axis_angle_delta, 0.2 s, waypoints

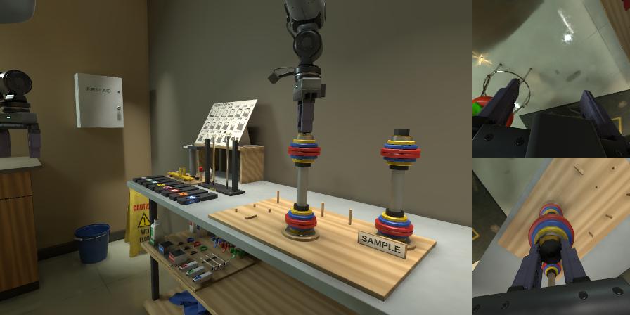R 328 -683 310, 0 0 -100, 99 15 0, 31. L 278 160 222, 0 0 -100, 0 -100 0, 94. Base. Camera -391 -611 309, 98 15 -12, 16 -99 1

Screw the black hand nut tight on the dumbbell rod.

right position: 0.0 -0.1 0.0; rotation: 0.00 0.00 -1.00 5.0; gripper: 4.3
left position: 0.0 0.0 0.0
base: 0.0 0.0 0.0
